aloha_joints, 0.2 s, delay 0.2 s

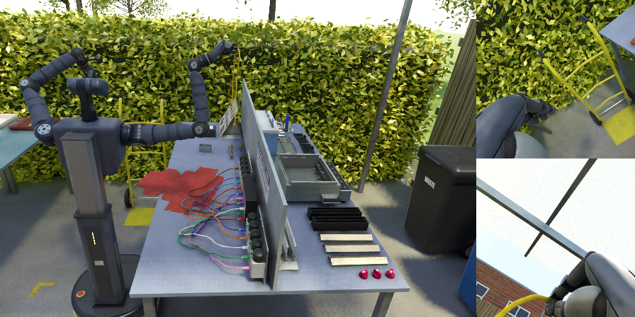R joints 48 100 28 94 6 -71 17, 137 -729 866, 8 -98 -17, 0 -17 99, 0, tips 14 44 125, 16 53 126, 7 45 63, -10 43 56, -22 42 51. L joints 129 33 -82 85 91 -99 52, 531 142 589, 0 0 -100, -100 0 0, 96, tips 15 12 123, 21 -106 124, 4 -106 125, -13 -107 122, -28 -104 102. Torso joints 759. Base. Camera -1461 -625 1081, 89 -7 -45, -6 -100 4
[2.246, 0.572, -1.430, 1.479, 1.581, -1.729, 0.909, 1.00, 0.015, 0.012, 0.123, 0.021, -0.106, 0.124, 0.004, -0.106, 0.125, -0.013, -0.107, 0.122, -0.028, -0.104, 0.102, 0.846, 1.741, 0.492, 1.643, 0.097, -1.244, 0.291, 0.00, 0.014, 0.044, 0.125, 0.016, 0.053, 0.126, 0.007, 0.045, 0.063, -0.010, 0.043, 0.056, -0.022, 0.042, 0.051, 0.759, 0.000, 0.000, 0.000]

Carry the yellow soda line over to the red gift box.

[2.243, 0.571, -1.431, 1.476, 1.580, -1.727, 0.908, 1.00, 0.015, 0.012, 0.123, 0.021, -0.106, 0.124, 0.004, -0.106, 0.125, -0.013, -0.107, 0.122, -0.028, -0.104, 0.102, 0.816, 1.726, 0.477, 1.672, 0.082, -1.279, 0.337, 0.00, 0.017, 0.068, 0.115, 0.021, 0.027, 0.114, 0.007, 0.045, 0.063, -0.010, 0.043, 0.056, -0.021, 0.041, 0.051, 0.759, 0.000, 0.000, 0.000]
